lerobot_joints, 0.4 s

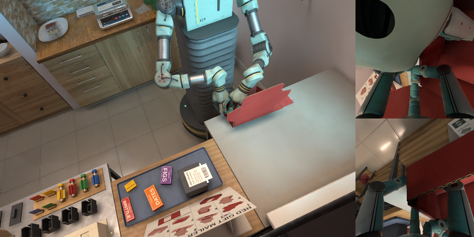R joints 52 27 -80 107 72 -105 78, 472 -92 804, 29 1 -96, 81 52 25, 47, tips 0 -28 146, 32 19 147, -25 15 147. L joints 42 4 -44 81 79 -94 16, 534 -93 864, 12 -57 -81, -48 68 -55, 0, tips 0 4 136, 7 -4 143, -6 -4 144. Torso joints 424. Base. Camera 1108 -426 1802, -57 6 -82, 32 93 -16
{"right_j1.pos": 51.7, "right_j2.pos": 27.2, "right_j3.pos": -80.0, "right_j4.pos": 106.7, "right_j5.pos": 71.8, "right_j6.pos": -104.9, "right_j7.pos": 77.8, "right_grip.pos": 33, "right_thumb_x.pos": 0.0, "right_thumb_y.pos": -28.4, "right_thumb_z.pos": 146.4, "right_index_x.pos": 32.3, "right_index_y.pos": 18.9, "right_index_z.pos": 146.9, "right_middle_x.pos": -25.0, "right_middle_y.pos": 14.6, "right_middle_z.pos": 146.8, "left_j1.pos": 42.0, "left_j2.pos": 4.4, "left_j3.pos": -44.0, "left_j4.pos": 81.3, "left_j5.pos": 79.2, "left_j6.pos": -93.9, "left_j7.pos": 16.0, "left_grip.pos": 0, "left_thumb_x.pos": 0.0, "left_thumb_y.pos": 4.0, "left_thumb_z.pos": 135.9, "left_index_x.pos": 6.9, "left_index_y.pos": -4.0, "left_index_z.pos": 143.2, "left_middle_x.pos": -6.4, "left_middle_y.pos": -3.8, "left_middle_z.pos": 143.8, "t1.pos": 424.3, "forward.pos": 0.0, "left.pos": 0.0, "turn_left.pos": 0.0}

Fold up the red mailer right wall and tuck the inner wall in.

{"right_j1.pos": 51.7, "right_j2.pos": 27.4, "right_j3.pos": -80.0, "right_j4.pos": 106.7, "right_j5.pos": 71.8, "right_j6.pos": -104.7, "right_j7.pos": 77.6, "right_grip.pos": 31, "right_thumb_x.pos": 0.0, "right_thumb_y.pos": -27.9, "right_thumb_z.pos": 145.9, "right_index_x.pos": 26.8, "right_index_y.pos": 15.6, "right_index_z.pos": 146.9, "right_middle_x.pos": -25.1, "right_middle_y.pos": 14.8, "right_middle_z.pos": 147.0, "left_j1.pos": 41.6, "left_j2.pos": 4.6, "left_j3.pos": -44.0, "left_j4.pos": 81.0, "left_j5.pos": 78.9, "left_j6.pos": -93.7, "left_j7.pos": 15.5, "left_grip.pos": 5, "left_thumb_x.pos": 0.0, "left_thumb_y.pos": 0.8, "left_thumb_z.pos": 133.0, "left_index_x.pos": -12.4, "left_index_y.pos": 8.8, "left_index_z.pos": 124.4, "left_middle_x.pos": 12.9, "left_middle_y.pos": 10.8, "left_middle_z.pos": 124.2, "t1.pos": 424.1, "forward.pos": 0.0, "left.pos": 0.0, "turn_left.pos": 0.0}
